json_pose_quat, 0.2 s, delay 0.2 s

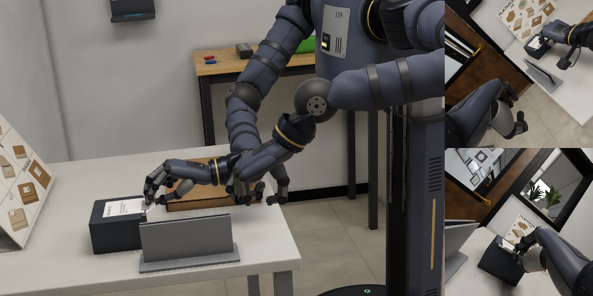R 616 95 83, 74 -18 -65, 63 -15 76, 0, tips 14 43 123, 23 54 126, 5 54 125, -10 41 57, -22 41 51. L 478 375 153, 1 0 -100, -90 43 -1, 13, tips 17 -27 106, 17 -67 107, 6 -43 74, -10 -40 66, -22 -39 59. Camera 812 1284 616, -27 -90 -34, -94 32 -9
{"right": {"position": [0.616, 0.095, 0.083], "rotation": [0.327, 0.713, 0.564, 0.258], "gripper": 0.000, "thumb": [0.014, 0.043, 0.123], "index": [0.023, 0.054, 0.126], "middle": [0.005, 0.054, 0.125], "ring": [-0.010, 0.041, 0.057], "little": [-0.022, 0.041, 0.051]}, "left": {"position": [0.478, 0.375, 0.153], "rotation": [0.002, -0.534, 0.845, -0.003], "gripper": 0.013, "thumb": [0.017, -0.027, 0.106], "index": [0.017, -0.067, 0.107], "middle": [0.006, -0.043, 0.074], "ring": [-0.010, -0.040, 0.066], "little": [-0.022, -0.039, 0.059]}}

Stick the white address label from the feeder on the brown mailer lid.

{"right": {"position": [0.623, 0.092, 0.097], "rotation": [0.307, 0.723, 0.570, 0.241], "thumb": [0.018, 0.063, 0.113], "index": [0.020, 0.039, 0.119], "middle": [0.005, 0.042, 0.118], "ring": [-0.010, 0.043, 0.056], "little": [-0.022, 0.042, 0.050]}, "left": {"index": [0.017, -0.067, 0.108]}}
